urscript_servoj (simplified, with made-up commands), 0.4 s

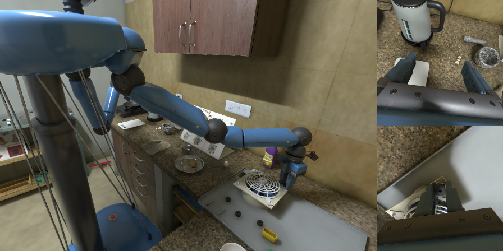R joints 55 55 41 0 -96 158, 445 -737 821, 0 0 -100, -54 -84 0, 25. L joints 28 10 134 27 -104 158, 513 338 957, 70 -12 -71, -16 -99 0, 94. Torso joints 567. Base. Camera -283 -775 1326, 73 57 -39, 63 -78 3
right: servoj([0.9601, 0.9513, 0.7177, -0.0013, -1.6698, 2.7546])
right: rq_move(187)
left: servoj([0.4947, 0.1705, 2.3442, 0.4657, -1.8165, 2.7643])
left: rq_move(0)
set_torso([0.567])
set_base([0.000, 0.000, 0.0000])

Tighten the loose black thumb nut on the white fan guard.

right: servoj([0.9597, 0.9544, 0.7684, -0.0015, -1.7232, 2.5890])
set_base([0.000, 0.000, 0.0001])
